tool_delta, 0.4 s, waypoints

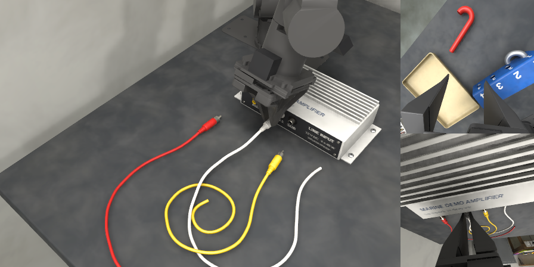R 95 475 471, -28 93 -25, 72 4 -69, 10. L 363 398 66, -21 97 -14, 11 16 98, 75. Camera 1310, -2 73 68, 100 2 0

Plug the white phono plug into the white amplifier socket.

R505500498500501498490
